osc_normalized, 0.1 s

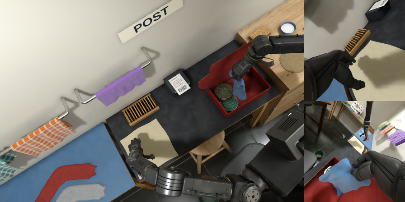R 420 -180 256, 0 0 -100, 21 98 0, 0, tips 14 39 101, 17 50 105, 4 48 104, -11 45 102, -23 46 92. L 561 407 98, 0 0 -100, -91 42 0, 59, tips 13 -4 104, 18 -75 105, 3 -75 105, -11 -76 102, -23 -77 91. Base. Camera 138 340 1502, 38 -10 -92, -67 -72 -19

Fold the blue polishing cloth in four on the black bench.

[0.000, 0.076, 0.016, 0.000, 0.000, 0.000, 1.00, 0.000, 0.000, 0.000, 0.000, 0.000, 0.000, 0.000, 0.000, 0.000, 0.000, 0.000, 0.000, 0.000, 0.000, 0.000, 0.000, 0.000, 0.000, 0.000, 0.000, 0.000, -0.47, 0.000, 0.000, 0.000, 0.000, 0.000, 0.000, 0.000, 0.000, 0.000, 0.000, 0.000, 0.000, 0.000, 0.000, 0.000, 0.000, 0.000, 0.000]
